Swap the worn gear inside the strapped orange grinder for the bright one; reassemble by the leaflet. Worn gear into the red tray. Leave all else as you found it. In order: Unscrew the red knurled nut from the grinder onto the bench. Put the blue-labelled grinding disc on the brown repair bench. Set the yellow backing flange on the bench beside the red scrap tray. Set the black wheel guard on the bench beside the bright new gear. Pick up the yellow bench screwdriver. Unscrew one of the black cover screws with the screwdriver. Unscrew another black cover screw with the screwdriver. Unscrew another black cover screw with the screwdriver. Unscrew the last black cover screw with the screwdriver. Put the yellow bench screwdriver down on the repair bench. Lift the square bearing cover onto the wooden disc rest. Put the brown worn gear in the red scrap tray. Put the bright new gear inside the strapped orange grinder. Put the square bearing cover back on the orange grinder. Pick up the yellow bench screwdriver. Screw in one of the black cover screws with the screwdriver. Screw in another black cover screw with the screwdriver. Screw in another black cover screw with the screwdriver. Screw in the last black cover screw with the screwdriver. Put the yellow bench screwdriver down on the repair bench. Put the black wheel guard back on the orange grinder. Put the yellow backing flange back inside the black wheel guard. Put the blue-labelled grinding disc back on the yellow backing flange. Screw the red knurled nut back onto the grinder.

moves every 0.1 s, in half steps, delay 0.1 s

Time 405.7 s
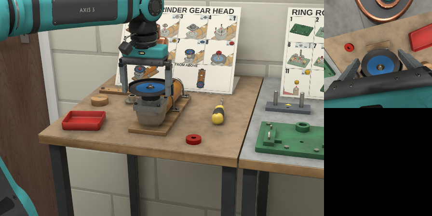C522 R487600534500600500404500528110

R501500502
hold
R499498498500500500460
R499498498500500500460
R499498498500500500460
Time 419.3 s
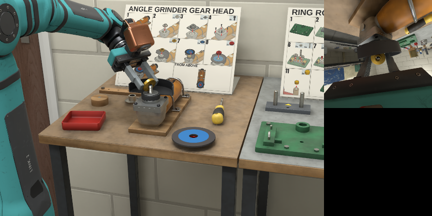C522 R489597543552558437577500564040

R491490508502500501500
R484480516507500504500
R481462520521500515500
R476452516534500528500
R465456502546502538500
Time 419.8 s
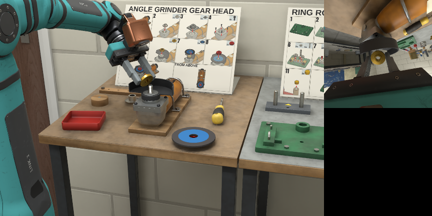C522 R486592546547568443577500564040

R451470487552504543500
R433490471555506543500
R420506458557506544500
R412516453557506543500
R412518451558508546500
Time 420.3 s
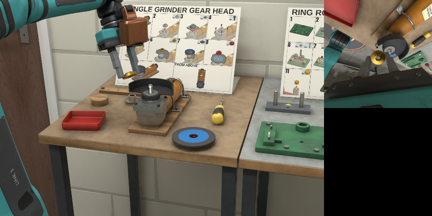C522 R472591540519595476579500561040

R413526453557508544500
R418536456554508541500
R438566467540504530500
R464594479524502518500
R484616491511502508500
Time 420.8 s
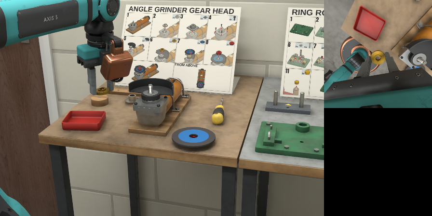C522 R456602532492599510582500558040

R496620495
R500610497
R501594498
R501570498
R501550498
